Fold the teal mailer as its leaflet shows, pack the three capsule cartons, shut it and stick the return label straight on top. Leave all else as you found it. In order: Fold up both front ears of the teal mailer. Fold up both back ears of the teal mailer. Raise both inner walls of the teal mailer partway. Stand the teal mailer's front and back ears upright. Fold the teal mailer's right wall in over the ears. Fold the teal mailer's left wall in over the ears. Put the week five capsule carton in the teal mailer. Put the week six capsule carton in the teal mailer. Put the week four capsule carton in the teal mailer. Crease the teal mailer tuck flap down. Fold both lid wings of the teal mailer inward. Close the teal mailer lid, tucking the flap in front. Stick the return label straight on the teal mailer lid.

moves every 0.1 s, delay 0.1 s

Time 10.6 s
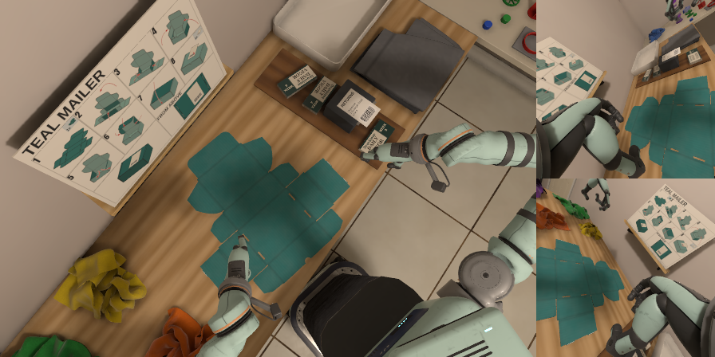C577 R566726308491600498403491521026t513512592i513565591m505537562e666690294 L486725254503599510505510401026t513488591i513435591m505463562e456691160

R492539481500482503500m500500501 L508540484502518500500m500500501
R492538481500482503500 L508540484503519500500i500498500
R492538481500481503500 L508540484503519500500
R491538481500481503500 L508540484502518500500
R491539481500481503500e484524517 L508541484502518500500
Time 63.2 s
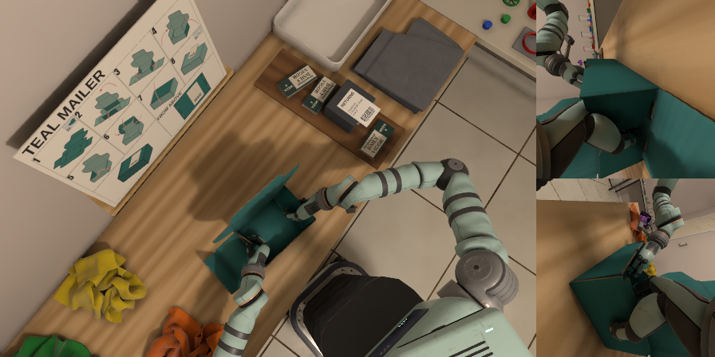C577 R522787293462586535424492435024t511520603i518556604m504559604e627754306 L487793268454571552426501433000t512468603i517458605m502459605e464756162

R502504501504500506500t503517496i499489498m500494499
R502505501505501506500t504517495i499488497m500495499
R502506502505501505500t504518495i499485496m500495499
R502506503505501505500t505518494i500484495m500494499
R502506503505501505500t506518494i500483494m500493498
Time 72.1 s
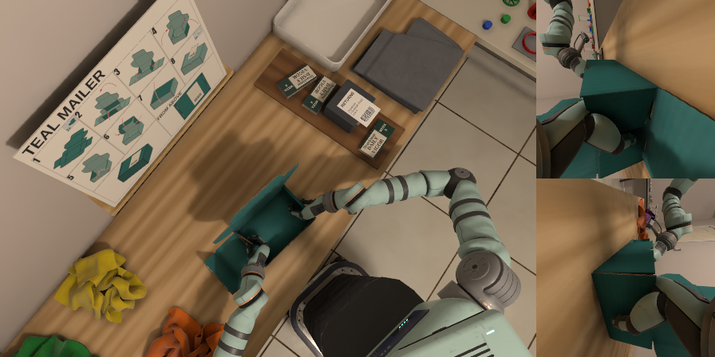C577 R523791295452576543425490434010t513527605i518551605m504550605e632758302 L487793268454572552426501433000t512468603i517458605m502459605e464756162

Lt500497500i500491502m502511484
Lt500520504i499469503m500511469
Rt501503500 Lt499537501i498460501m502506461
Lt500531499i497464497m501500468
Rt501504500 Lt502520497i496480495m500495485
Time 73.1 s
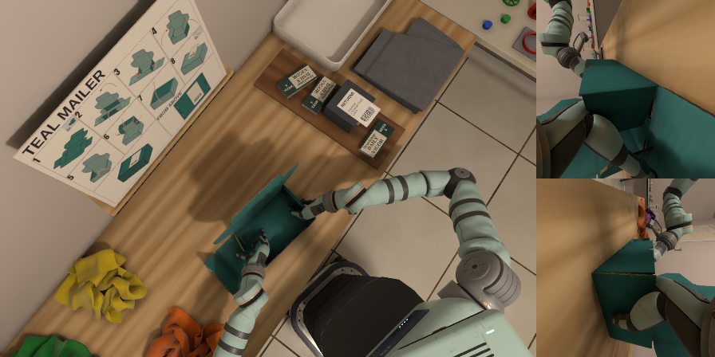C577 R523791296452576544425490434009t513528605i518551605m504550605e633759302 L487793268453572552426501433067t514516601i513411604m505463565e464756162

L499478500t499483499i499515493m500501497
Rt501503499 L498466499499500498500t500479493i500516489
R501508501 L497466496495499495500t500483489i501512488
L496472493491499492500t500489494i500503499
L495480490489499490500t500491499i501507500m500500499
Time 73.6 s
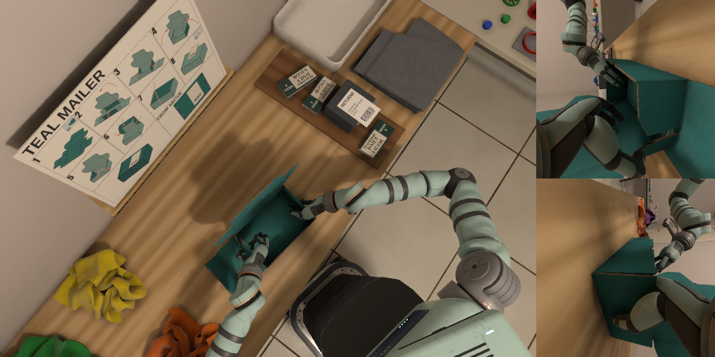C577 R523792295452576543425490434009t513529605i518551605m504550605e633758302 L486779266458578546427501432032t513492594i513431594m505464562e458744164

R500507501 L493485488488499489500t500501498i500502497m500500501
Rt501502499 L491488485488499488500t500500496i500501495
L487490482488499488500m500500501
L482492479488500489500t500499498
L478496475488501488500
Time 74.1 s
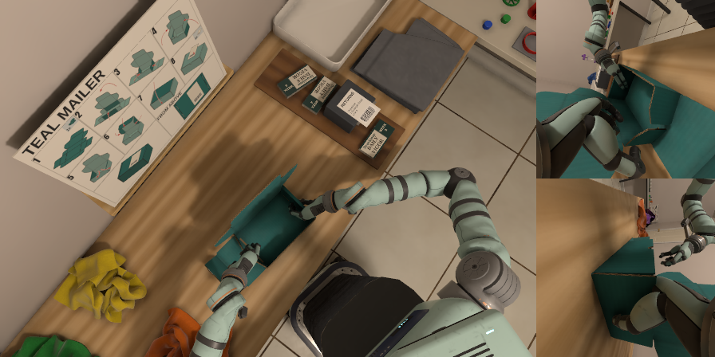C577 R523792295452576543425490434009t513528604i518551605m504550605e632758302 L480774257474592528428500430029t513490591i513432591m505464563e454731161

L473500473490501487500
L469505472492501487500
L467509471493502488500
L466511471494502488500
L466511472495502488500
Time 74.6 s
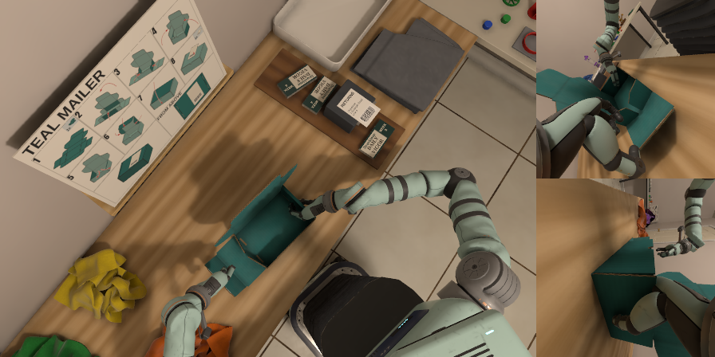C577 R523792295452576543425490434009t513528604i518551605m504550605e633758302 L464776241497599512427506432028t513489591i513432591m505464563e454726151

L474509478496502490500
L488504489
hold
hold
hold
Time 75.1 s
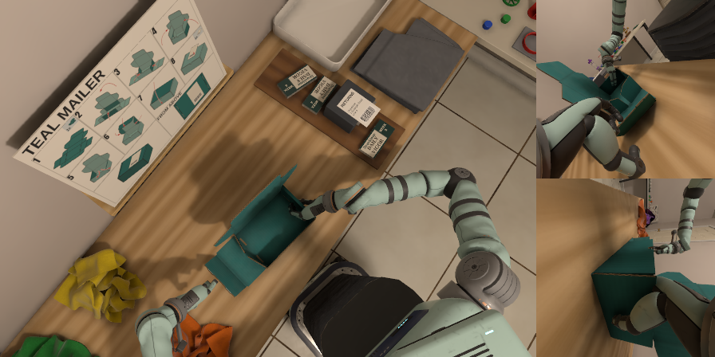C577 R523792295452576543425490434009t513528604i518551605m504550605e633758302 L455780233508599508426511433028t513489591i513432591m505464563e455727149

Rt502503500
L501500501
L501500502
hold
hold
L503519497502499498500
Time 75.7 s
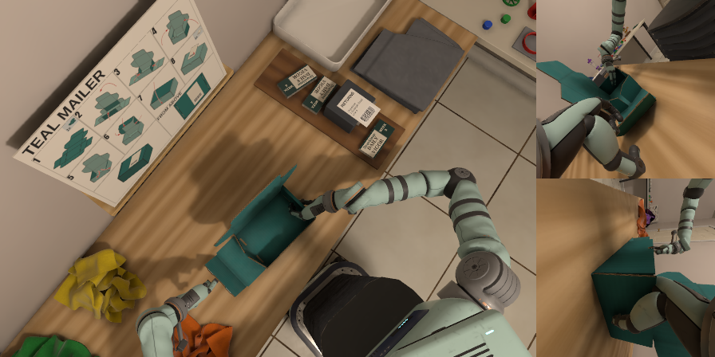C577 R523792295452576543425490434009t513528605i518551605m504550605e633758302 L455780234508599508426511433028t513489591i513432591m505464563e455728149

L506535496504498496500
L515524507504498495500
L524506520504499496500
L527500526503500497500
L527501526503500497500i500500501e500510516
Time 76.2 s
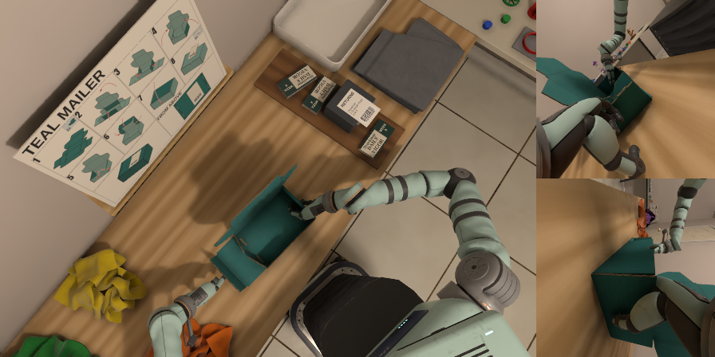C577 R523792295452576543425490434009t513528605i518551605m504550605e633758302 L462790237514598514429520433028t513489591i513432591m505464563e457736150

Rt501502499 L524506524503500497500e500510516
L520510520503500498500e502514515
L513510513501500500500
L506509506499500501500
L503508503498500502500
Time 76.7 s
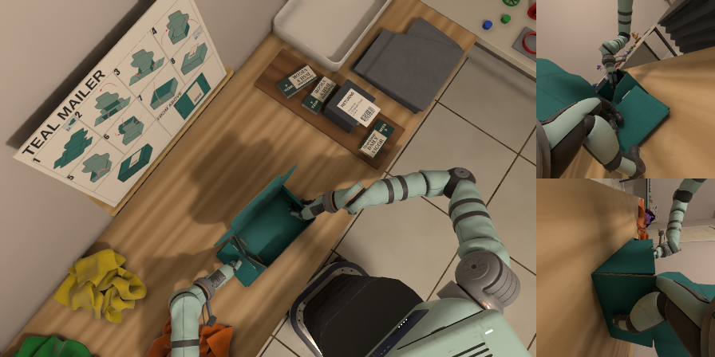C577 R523792295452576543425490434009t513528604i518551605m504550605e633758302 L473794248518597518430526434028t513489591i513433592m505464563e457742157

L502508502498500503500
L502509502498500503500
L502509502497499502500
Rt500503499 L503505503
L505503504499498500500
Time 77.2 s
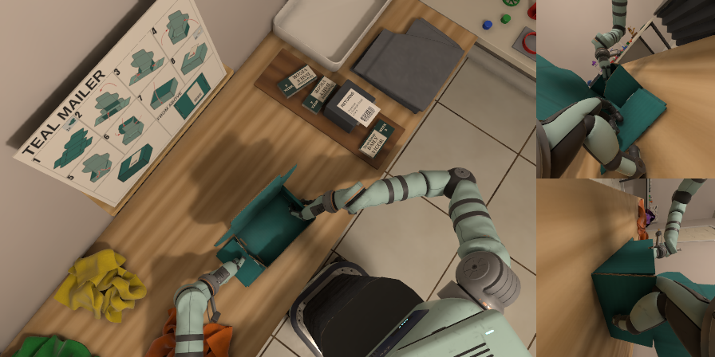C577 R523792295452576543425490434009t513528604i518551605m504550605e632758302 L474798249515598514429520432028t513489591i513432591m505464563e458743160

L506503506
L506502506500498499500i499498501
L504501504501499498500i499497501
L502498502502500497500
L501496501503500497500i499497501
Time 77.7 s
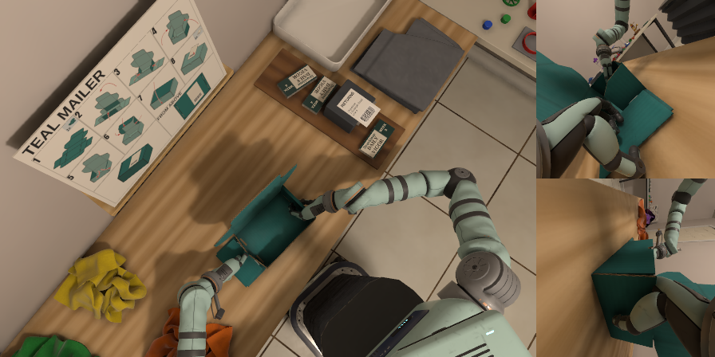C577 R523792295452576543425490434009t513528604i518551605m504550605e632758302 L476798251516598515431522431029t513490591i513433591m505464563e458744160

Rt501503500 L501494501504499496500t500499499
L501491500506498493500
L500489500509497490500
L500487501509496488500t500497500i500501500
L500485502508494487500t500494499i500504499m500500498
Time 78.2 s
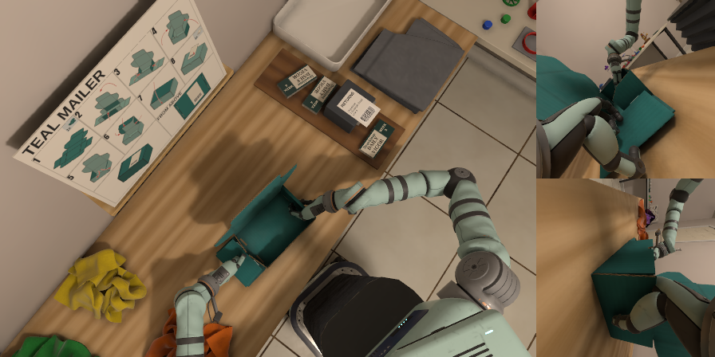C577 R523792295452576543425490434009t513528605i518551605m504550605e633758302 L476794252528592526438538432030t513490591i513431592m505464563e460748156

L501483503507492488500t501492499i501507499m500500497
L502482505506492488500i501506499
Rt501503499 L505482508503491489500t501495500i500502500m500500497e506510495
L508483511500491491500t501498500i500498500m500500497
L511486513501493492500i499496500
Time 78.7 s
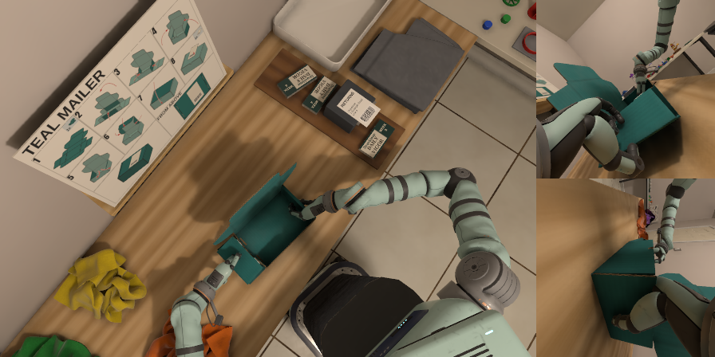C577 R523792295452576543425490434010t513528605i518551605m504550605e633758302 L477786254541583539457555429023t513486590i514437591m505464560e463752152

L513490514502496494500t500501500m500500498
L514493515502498496500i500497500
L516495515t499504500m500500505
L516497515
L513497513t500503500
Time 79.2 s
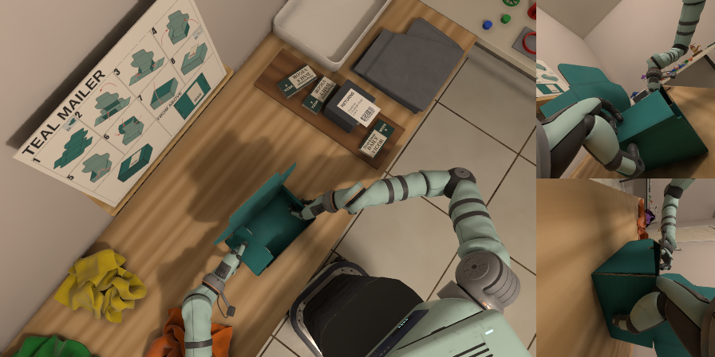C577 R523792295452576543425490434009t513528605i518551605m504550605e633758302 L484781261546578543467560427027t512487590i513432591m505464558e463754155

L498495498500499499500t501502500
L481494482499497498500
R500507501 L473494474499498499500
L472495473498499501500
L472496473t500499500e502497482
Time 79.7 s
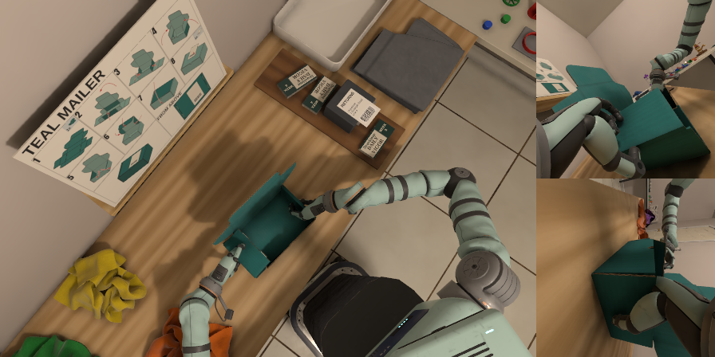C577 R523792295452576543425490434009t513528605i518551605m504550605e633758302 L478778256546578543470559425030t513490591i513432591m505464562e463751149

L474497474498500501500e505503485
L484498484e504502492
Le501501498
hold
L501499501
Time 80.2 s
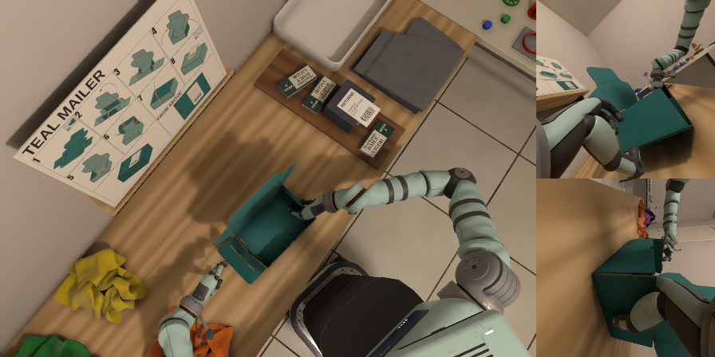C577 R523792295452576543425490434009t513528605i518551605m504550605e633758302 L469777247544579542470557424029t513489591i513432591m505464562e464752144

Li500500501
Lt501501503i500498505m500500504
Rt500503499 Lt502506509i500491511m499497518
Lt501514512i502484512m498479535
Lt498518509i503485508m498459537
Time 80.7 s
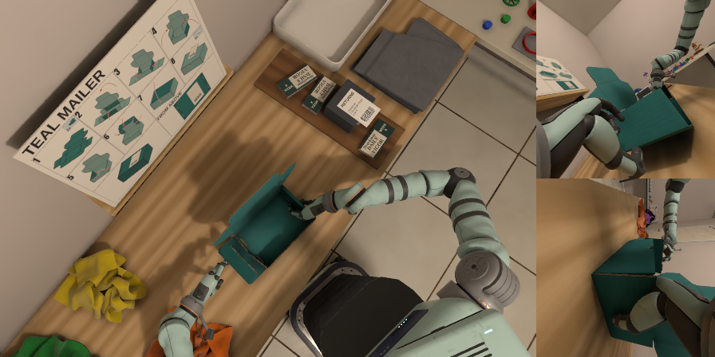C577 R523792295452576543425490434009t513528604i518551605m504550605e632759302 L469777247544579542470557424036t514493597i513425600m505463573e464752144

Lt500514504i505489502m499451524
Lt500508501m500469509
Lt500503500i502498500m500483501
Lt499502500m500492500
hold
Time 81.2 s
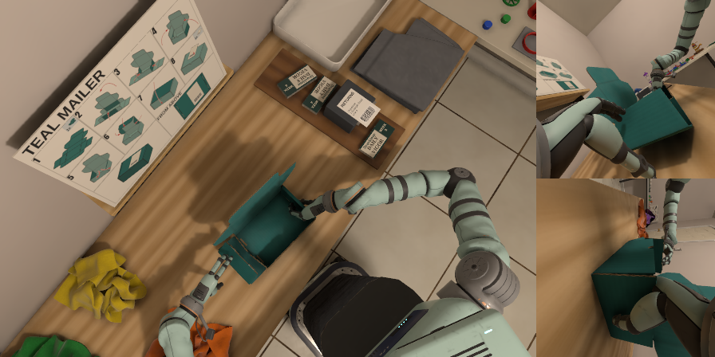C577 R523792295452576543425490434009t513528604i518551605m504550605e632759302 L469777247544579542470557424081t513510603i518411604m503414605e464752144

hold
L501500500t500496501i500504501m500504500
L502502500t500491501i500509501m500511500
L502503500499500500500t500487501i500512501m500512500
Rt501502499 L502502500i500512500m500512500
L502502500499500500500t500492501i500511500m500512500
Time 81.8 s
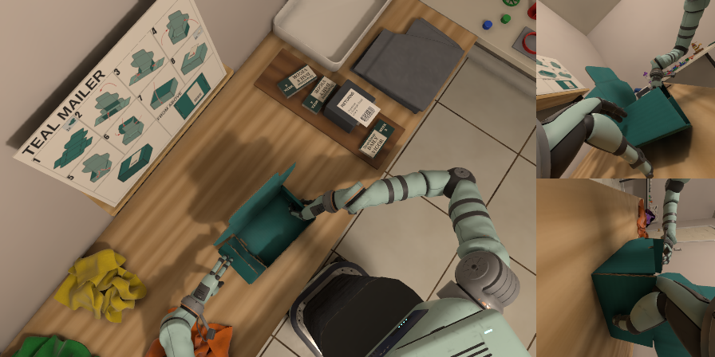C577 R523792295452576543425490434009t513528604i518551605m504550605e632759302 L469779247544579542470557424072t512504604i518420606m503420605e464752144

L503503500t500495499i500509500m500507500
L503502500499500500500t500497498i500504500m500505500
Rt501503500 L502502500t500494499i500503500m500503500
L502502500499501500500t500499500i500504500m500504500
L502503500t501488500i500511499m500507499
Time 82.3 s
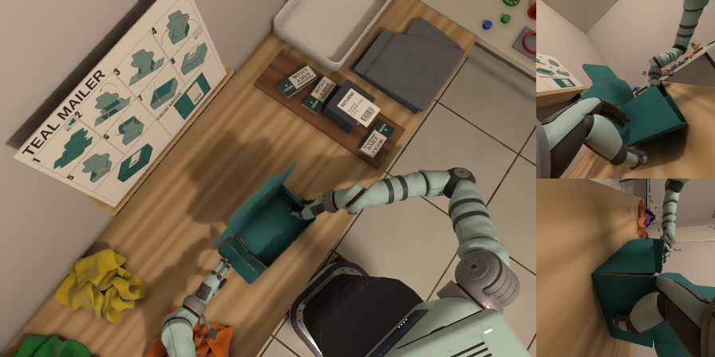C577 R523792295452576543425490434009t513528604i518551605m504550605e632759302 L470780246544580541470556423050t513493605i518431606m503431605e465753144

L502503501499500500500t500497500i500500499m500501500
L503503502i500497500
L509507508499500501500m500497500
L515510514
L518507518499500501500
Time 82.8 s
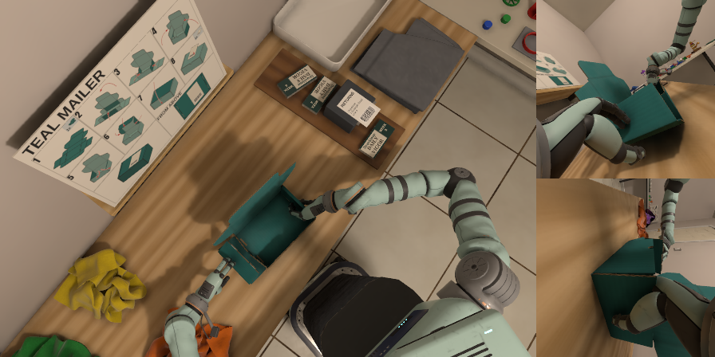C577 R523792295452576543425490434009t513528605i518551605m504550605e633759302 L472783248544581539469554422042t513488605i518434605m503433605e465754145

L519501519500500501500
L520499518502501500500m500495503
L520497518503501499500
L520496518503501499500m501491505
L519496517504501500500m501491505
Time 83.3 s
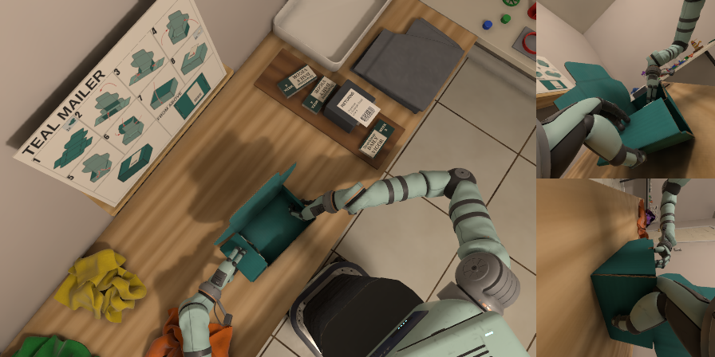C577 R523792295452576543425490434011t513527605i518551605m504550605e633759302 L481782256544579542469558424044t511493605i518433605m503439601e466757151

Rt501505499 L518497515505502504500t501496500i500502500m500497503
L514496511505502509500t501493500i500505500m500504500e500500506
L509499506502502513500e495491504
L505502503499502515500t501493499i500504499m500505499e490485504
L504503502497502516500m500504499e488483505
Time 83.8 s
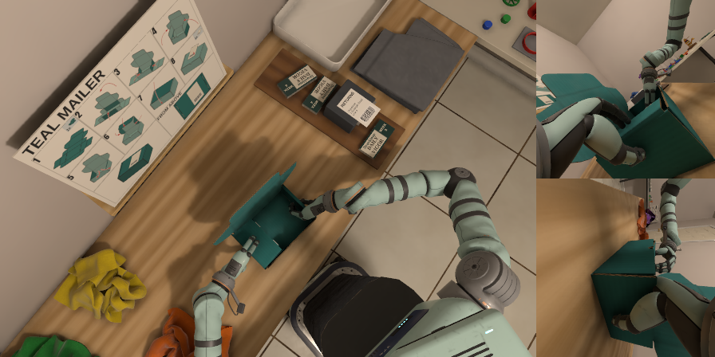C577 R523792295452576543425490434010t513528605i518551605m504550605e633758302 L489781263536581547460559430042t512489605i518436605m504434605e466758155

L503503503496502517500t500497500i500502500m500503500
L502503503496502517500t499500500i500501500
Rt501505498 L503504502497501517500i500500501
L504504502497502517500t499499500i500501500m500501500
L503504502496502517500t500499500
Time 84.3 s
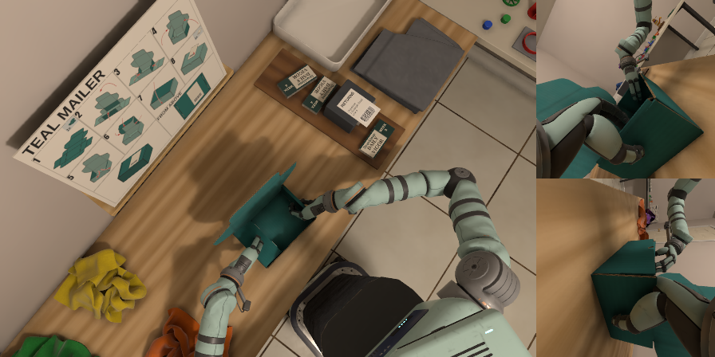C577 R523792295452576543425490434010t513528605i518551605m504550605e633759302 L490783263509590542441539429036t513487604i518438605m504438605e460749158

L502504502496502517500i500501500
L503504502496502516500
L503504502496502516500
L502504502497502516500
Rt501505499 L502502502498501510500t500499500
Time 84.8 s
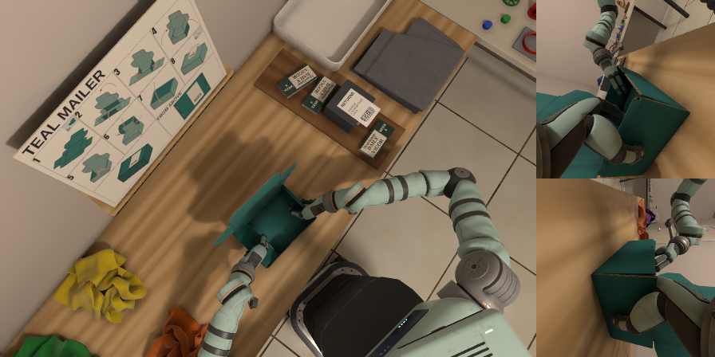C577 R523792295452576543425490434010t513528604i518551605m504550605e633759302 L490786264481591536430513430036t512487604i518438605m504438605e458746164

L501500501
Lt500499500
Lt500499500
Rt501506499 L500500500501500500500t500497500
L499501499503500502500t500493499i500504499m500502499
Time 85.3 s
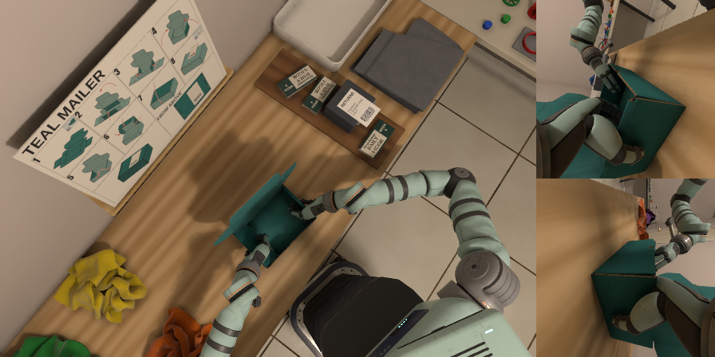C577 R523792295452576543425490434010t513528604i518551605m504550605e633759302 L490786264473590535429506430037t513487604i518438605m504438605e459746166

L498503498504500504500t500487498i500507498m500504499
L498504498505499504500t501483497i500510498m500505499
L497503498506499504500t501484497i500510498m500504499
L498503498506500505500t502484497i500510498m500506499
L498504498506500505500t502485496i499511497m500506499
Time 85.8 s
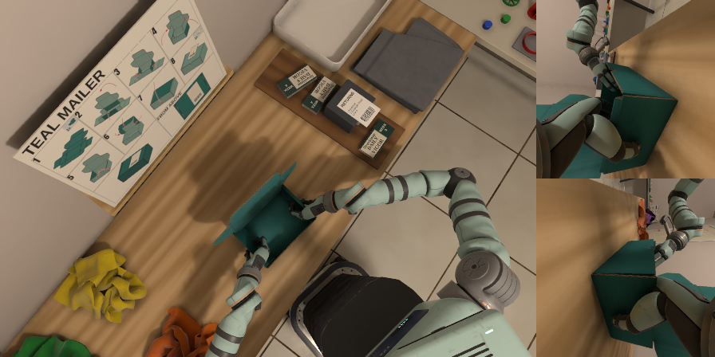C577 R523792295452576543425490434010t513528605i518551605m504550605e633759302 L489788263467584543429507430022t512478603i518444604m504444604e460749162

L497505499506499504500t503485496i499513496m500505499
L497505499505499504500t503485496i499515496m500505499
L496506498505499505500t504485496m500506499
L496506498505499505500t504484495i499517495m500508498
L496505499503500503500t505484495i499518494m500509497
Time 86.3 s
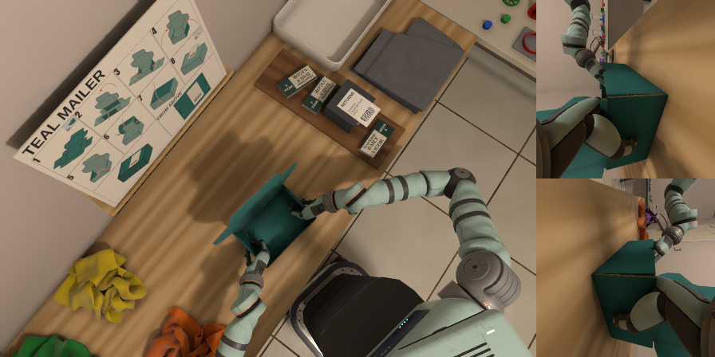C577 R523792295452576543425490435009t513528605i518551605m504550605e632759302 L488789262459575551429509430014t510472602i517446605m504446604e463754157

hold
Lt506484494i500517493m500509496
Lt506483494i500517493m500509496
Rt501505498 L497504500500499499500t507482493i500518493
L497506500501500498500t506484494i500516493
